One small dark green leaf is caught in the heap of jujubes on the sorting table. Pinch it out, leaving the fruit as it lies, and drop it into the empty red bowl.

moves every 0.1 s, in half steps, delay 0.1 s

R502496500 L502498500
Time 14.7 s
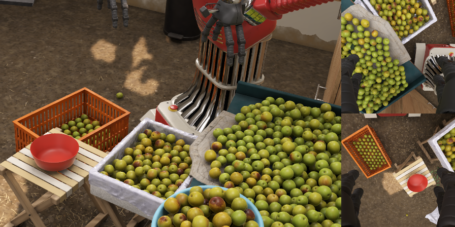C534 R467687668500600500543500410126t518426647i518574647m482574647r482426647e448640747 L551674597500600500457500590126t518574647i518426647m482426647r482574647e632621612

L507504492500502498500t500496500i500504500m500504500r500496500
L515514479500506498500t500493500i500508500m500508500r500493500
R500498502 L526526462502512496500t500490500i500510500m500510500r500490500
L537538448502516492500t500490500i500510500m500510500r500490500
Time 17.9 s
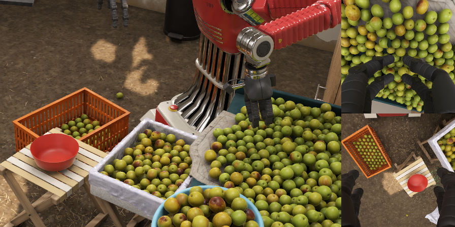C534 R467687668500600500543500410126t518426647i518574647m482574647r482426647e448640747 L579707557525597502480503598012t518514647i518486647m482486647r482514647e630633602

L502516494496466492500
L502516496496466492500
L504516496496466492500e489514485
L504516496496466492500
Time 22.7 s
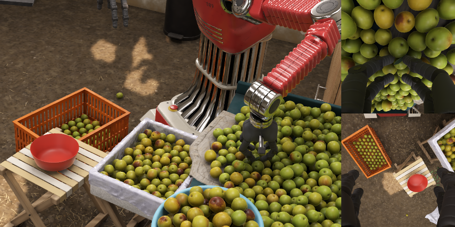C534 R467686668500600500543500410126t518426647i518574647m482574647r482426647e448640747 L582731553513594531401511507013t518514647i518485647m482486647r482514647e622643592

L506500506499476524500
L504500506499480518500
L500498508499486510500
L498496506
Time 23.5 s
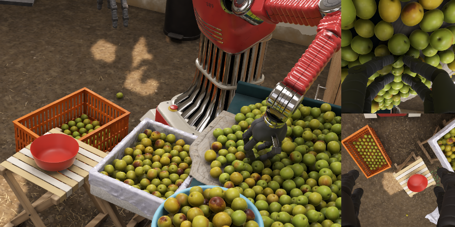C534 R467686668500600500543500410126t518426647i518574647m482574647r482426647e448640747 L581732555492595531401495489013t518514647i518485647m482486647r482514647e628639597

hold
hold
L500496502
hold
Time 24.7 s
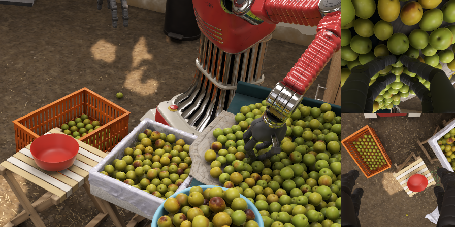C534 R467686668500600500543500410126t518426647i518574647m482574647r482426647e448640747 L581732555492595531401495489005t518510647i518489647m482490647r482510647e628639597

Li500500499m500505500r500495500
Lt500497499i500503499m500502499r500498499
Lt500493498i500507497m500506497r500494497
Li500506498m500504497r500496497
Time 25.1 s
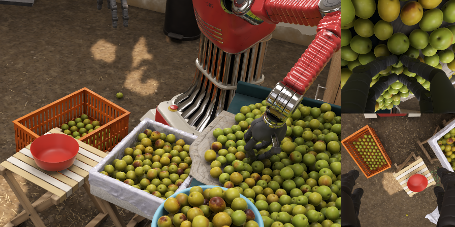C534 R467686668500600500543500410126t518426647i518574647m482574647r482426647e448640747 L581732555492595531401495489001t518509647i518492646m482493646r482507646e628639597

Lt500496499
hold
Lm500503499
hold
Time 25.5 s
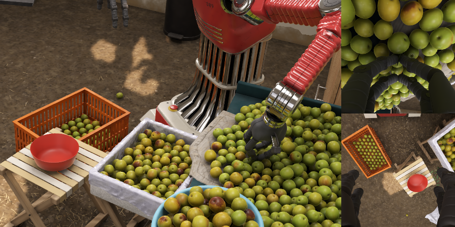C534 R467686668500600500543500410126t518426647i518574647m482574647r482426647e448640747 L581732555492595531401495489000t518509647i518493646m482494646r482506646e628639597

hold
L502494500
L502490500
L500484500t500496498m500504498
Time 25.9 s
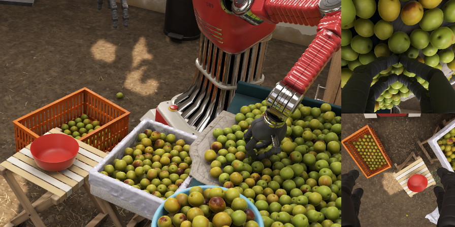C534 R467686668500600500543500410126t518426647i518574647m482574647r482426647e448640747 L581731555492595531401495489000t518509647i518493646m482493646r482506646e628639598

L500482502
L500478502i500505498m500505498r500496499
L502474500t500496498
L502466500
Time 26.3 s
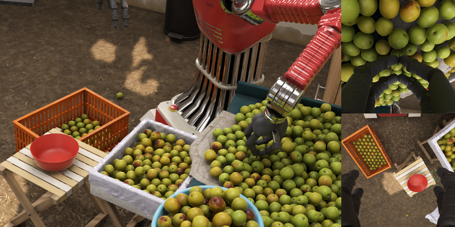C534 R467686668500600500543500410126t518426647i518574647m482574647r482426647e448640747 L581727555492595531401495489000t518508646i518493646m482494646r482507646e628637598

L500458502i500506498r500495498
L500454502e509492511
L502454500t500495498
L502462500m500505498
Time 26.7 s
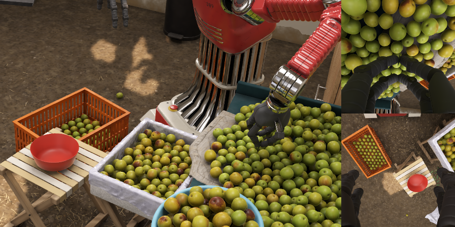C534 R467687668500600500543500410126t518426647i518574647m482574647r482426647e448640747 L581718555492595531401495489000t518508646i518493646m482494646r482506646e630634601

L502472500
L502484500
hold
hold
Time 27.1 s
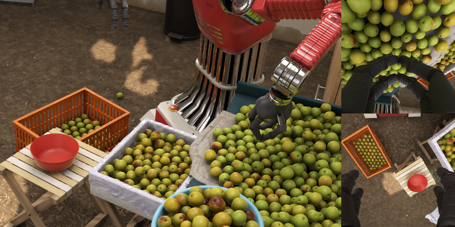C534 R467686668500600500543500410126t518426647i518574647m482574647r482426647e448640747 L581714555492595531401495489000t518508646i518493646m482494646r482506646e630633602

hold
Le508514500
Le516528499
Le518532499
Le518534499
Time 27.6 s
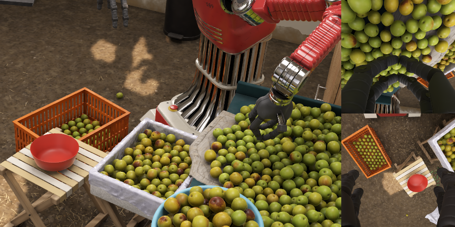C534 R467687668500600500543500410126t518426647i518574647m482574647r482426647e448640747 L581714555492595531401495489000t518508646i518493646m482494646r482506646e632636602

Le514532497
Le512534497
Le512536497
Le512532499
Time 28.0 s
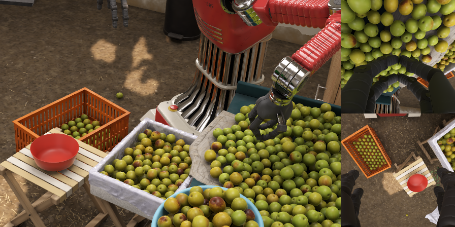C534 R467687668500600500543500410126t518426647i518574647m482574647r482426647e448640747 L581714555492595531401495489000t518508646i518493646m482494646r482506646e635643601

Le510530499
Le508532498
Le506530498
Le506530498
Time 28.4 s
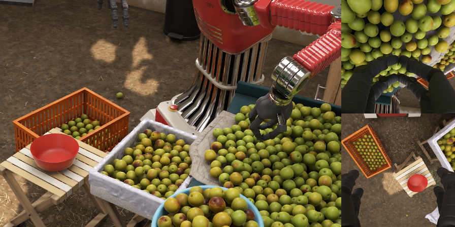C534 R467686668500600500543500410126t518426647i518574647m482574647r482426647e448640747 L581714555492595531401495489000t518508646i518493646m482494646r482506646e637650601

Le504528498
Le502528496
Le504528500
Le502528498
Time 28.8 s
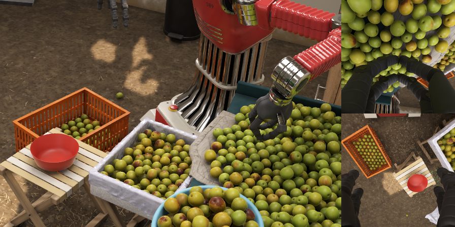C534 R467687668500600500543500410126t518426647i518574647m482574647r482426647e448640747 L581714555492595531401495489000t518508646i518493646m482494646r482506646e638657600

L496498502e502526500
L479492509498502500500e496510494
L457486519496506500500
L432482528496508500500
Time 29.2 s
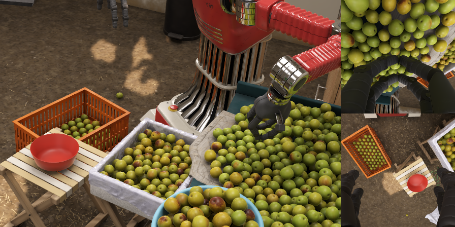C534 R467686668500600500543500410126t518426647i518574647m482574647r482426647e448640747 L579714556492595530401495490000t518508646i518493646m482494646r482506646e638661600

L410482536494510500500
L400482540492510500500
L402484540494510502500
L402490540494510502500
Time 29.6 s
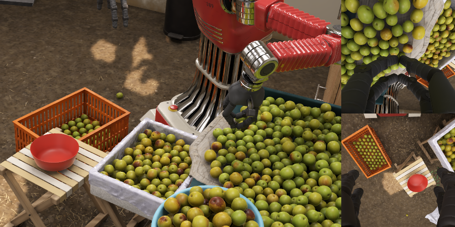C534 R467687668500600500543500410126t518426647i518574647m482574647r482426647e448640747 L561710563494596526400494497000t518508646i518493646m482494646r482506646e632662594

L398492540494510500500
L402494540494508500500
L400498540494508502500
L398502540494510502500
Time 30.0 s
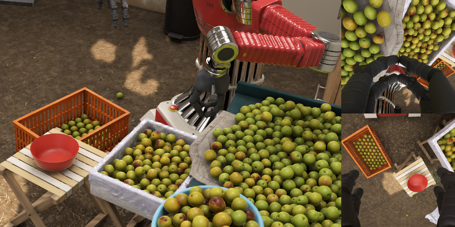C534 R467686668500600500543500410126t518426647i518574647m482574647r482426647e448639747 L539709572495597522400494505000t518508646i518493646m482494646r482506646e618664586

L406504538494508502500
L438502528496506502500e447502483
L469500514e475488492
L484498507e488482495
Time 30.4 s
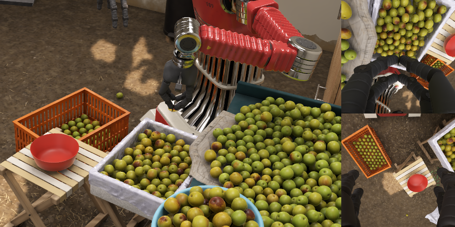C534 R467686668500600500543500410126t518426647i518574647m482574647r482426647e449639747 L519710580496598518401494512000t518508646i518493646m482494646r482506646e601666580

Re496504500 L482502507500502500500e486480497
Re498502500 L482500507498502500500e486472497
Re498502500 L486498507e488470499
Re498502500 L485500509498502500500e488474499
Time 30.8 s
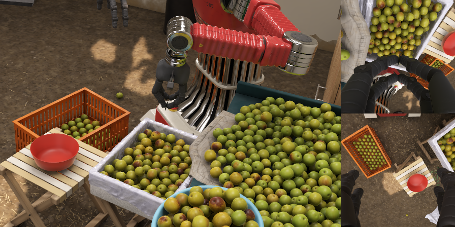C534 R467686668500600500543500410126t518426647i518574647m482574647r482426647e448640747 L515711581496598518401494513000t518508646i518493646m482494646r482506646e598661580

Re498502500 L484500507e486476499
Re498502500 L484498507e486476499
L484498507e482476501
L481500509498502500500e482474501
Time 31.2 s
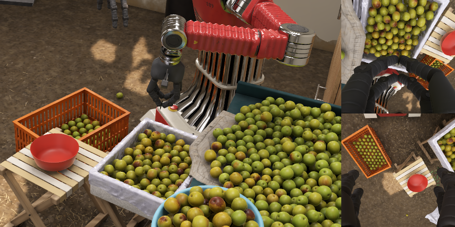C534 R467686668500600500543500410126t518426647i518574647m482574647r482426647e448640747 L512711583496598517401494514000t518508646i518493646m482494646r482506646e596657580

L455506519496506500500e454456501
L424512533496508502500e418434505
L404520538494508502500e397428512
L404524538494508500500e387448517
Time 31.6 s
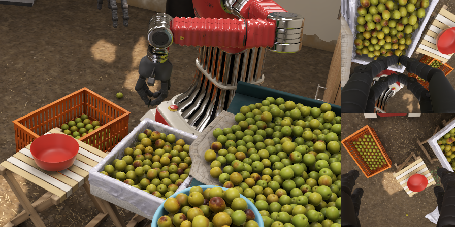C534 R467686668500600500543500410126t518426647i518574647m482574647r482426647e448640747 L499714588497599515402494518000t518508646i518493646m482494646r482506646e579643581

L404528538494508500500e387472519
L404532540494510502500e387486523
L408538540494510502500
L410542538494508502500
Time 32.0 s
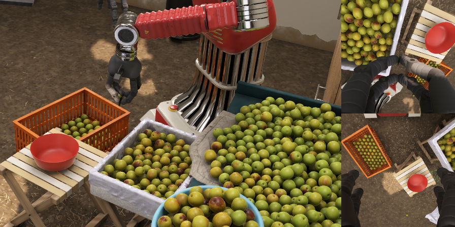C534 R467686668500600500543500410126t518426647i518574647m482574647r482426647e448640747 L478721596498599510403495525000t518508646i518493646m482494646r482506646e555638587

L410548538494508502500
L416552535492510502500
L418556533492510502500
L420562533494510502500e409542546
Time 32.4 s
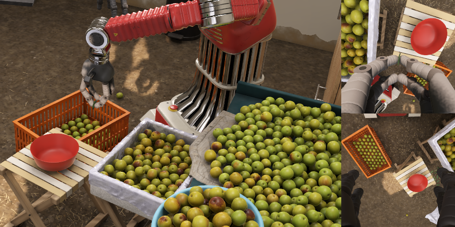C534 R467686668500600500543500410126t518426647i518574647m482574647r482426647e448640747 L460731603498600506405496531000t518508646i518493646m482494646r482506646e538643592

L426570531494510502500
L434574528492510502500
L439580524492508502500
L443586524494510502500
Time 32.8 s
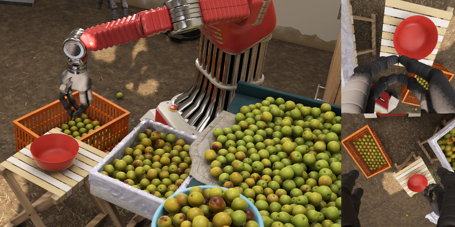C534 R467686668500600500543500410126t518426647i518574647m482574647r482426647e448640747 L444747610498600501408498539000t518508646i518493646m482494646r482506646e520654603

L451592521494510502500e443576558
L459592517492508502500e455582557
L469584512494508502500e471588548
L480572507496506502500e483576541
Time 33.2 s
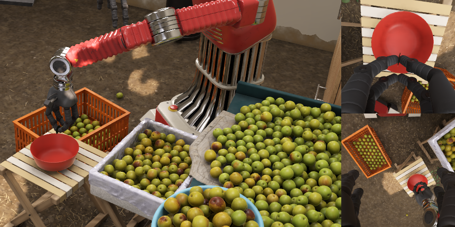C534 R467686668500600500543500410126t518426647i518574647m482574647r482426647e448640747 L432767615497600497411499545000t518508646i518493646m482494646r482506646e508671615

L490550503496504502500e488550531
L494532504496504500500e494534524
L498518502e499520514
L500504500
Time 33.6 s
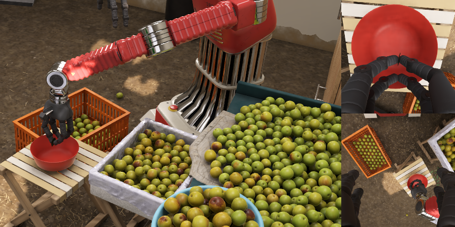C534 R467686668500600500543500410126t518426647i518574647m482574647r482426647e448640747 L429780616497600494413500549000t518508646i518493646m482494646r482506646e504684623

hold
hold
Lt500496498m500504498
Lt500498499i500502499m500502499r500498499
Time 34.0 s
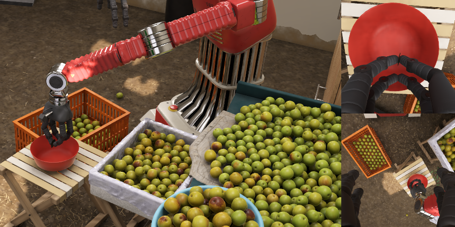C534 R467687668500600500543500410126t518426647i518574647m482574647r482426647e448640747 L429781616497600494413500549000t518508646i518493646m482494646r482506646e504685624

Lt500501500i500499500m500499500r500501500
hold
Lt500501500i500499500m500499500r500501500
Lt500501500i500499500m500499500r500501500
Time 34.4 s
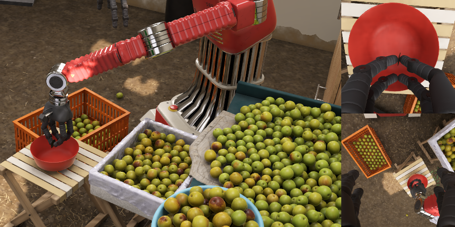C534 R467686668500600500543500410126t518426647i518574647m482574647r482426647e448640747 L429781616497600494413500549002t518510647i518492647m482492646r482507646e504685624

Lt500502500i500498500m500498500r500503500
Lt500506500i500493500m500494500r500507500
Lt500509500i500490500m500490500r500510500
Lt500511500i500488500m500487501r500512501
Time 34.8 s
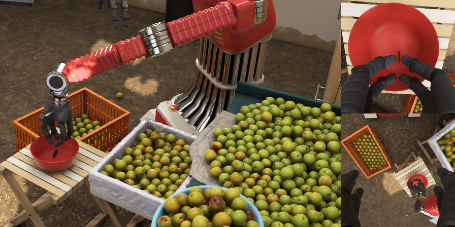C534 R467686668500600500543500410126t518426647i518574647m482574647r482426647e448640747 L429781616497600494413500549010t518514647i518488647m482489646r482512646e504685624

Lt500511500i500488500m500487501r500513501
Lt500511500i500488500m500487500r500513500
Lt500511500i500488500m500487500r500513500
Lt500511500i500488500m500488500r500512500
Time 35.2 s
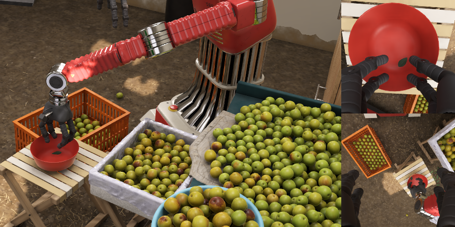C534 R467686668500600500543500410126t518426647i518574647m482574647r482426647e448640747 L429781616497600494413500549037t518527647i518474647m482474646r482526647e504685624

Lt500511500i500488500m500488500r500512500
Lt500511500i500488500m500488500r500512500
Lt500512500i500488500m500488500r500512500
Li500491500m500491500r500509500
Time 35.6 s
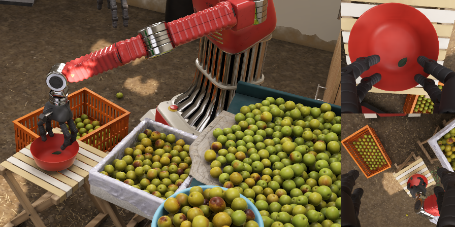C534 R467686668500600500543500410126t518426647i518574647m482574647r482426647e448640747 L429781616497600494413500549065t518541647i518460647m482460647r482540647e504685624

Li500494500
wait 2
Lm500499500
hold
L500494500
hold
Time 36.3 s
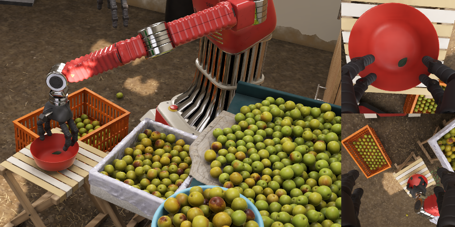C534 R467686668500600500543500410126t518426647i518574647m482574647r482426647e448640747 L429781616497600494413500549079t518548647i518453647m482453647r482547647e504685624

hold
hold
L502482502
L502462502
L506436500
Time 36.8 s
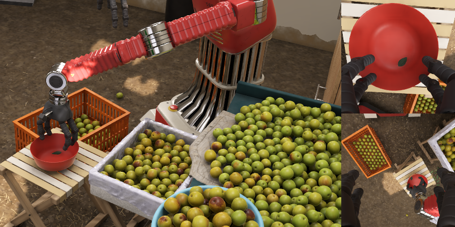C534 R467687668500600500543500410126t518426647i518574647m482574647r482426647e448640747 L429779616497600494413500549079t518548647i518453647m482453647r482547647e504683623

L510420503
L516412505e518424467
L520412507
L525414508
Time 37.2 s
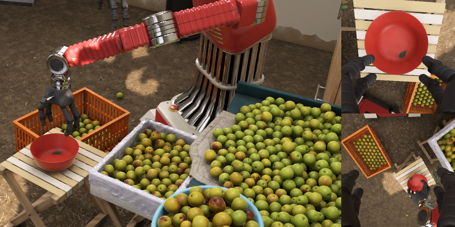C534 R467686668500600500543500410126t518426647i518574647m482574647r482426647e448640747 L431764616496600494413500549079t518548647i518453647m482453647r482547647e507669616

L531416510
L531424510
L529434510e527448482
L525452508
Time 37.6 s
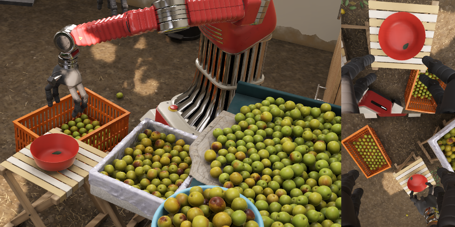C534 R467686668500600500543500410126t518426647i518574647m482574647r482426647e448640747 L437746618496600494413500549079t518548647i518453647m482453647r482547647e514655609

L518464507
L512480503
hold
hold
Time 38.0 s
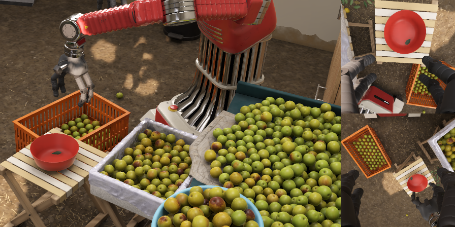C534 R467687668500600500543500410126t518426647i518574647m482574647r482426647e448640747 L441738620497600494413500549079t518548647i518453647m482453647r482547647e518649606

hold
hold
hold
hold
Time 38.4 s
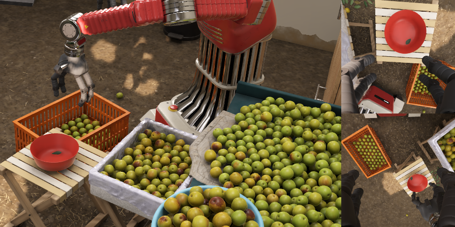C534 R467686668500600500543500410126t518426647i518574647m482574647r482426647e448640747 L441738620497600494413500549079t518548647i518453647m482453647r482547647e517649606

hold
hold
hold
hold
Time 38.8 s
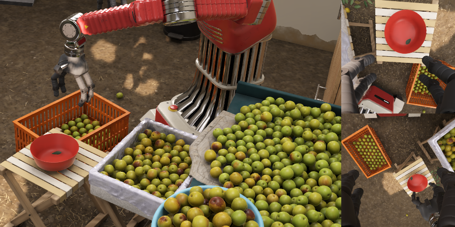C534 R467686668500600500543500410126t518426647i518574647m482574647r482426647e448640747 L441738620497600494413500549079t518548647i518453647m482453647r482547647e517649606

done
